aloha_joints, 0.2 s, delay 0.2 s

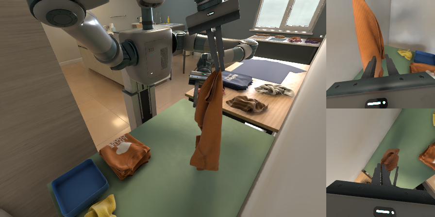R joints 133 40 -103 105 114 -81 126, 581 -167 531, 27 15 -95, -84 -45 -31, 3. L joints 86 25 -93 133 24 -51 76, 516 -143 350, 45 -80 -40, -85 -52 9, 34. Torso joints 739. Base. Camera 778 -614 699, -59 57 -57, 71 70 -4
[1.497, 0.444, -1.623, 2.329, 0.412, -0.894, 1.332, 0.26, 2.315, 0.696, -1.804, 1.838, 1.994, -1.419, 2.192, 0.03, 0.739, 0.000, 0.000, 0.000]

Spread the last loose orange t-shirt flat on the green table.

[1.498, 0.444, -1.623, 2.329, 0.413, -0.893, 1.332, 0.18, 2.315, 0.696, -1.804, 1.838, 1.994, -1.419, 2.192, 0.05, 0.739, 0.000, 0.000, 0.001]
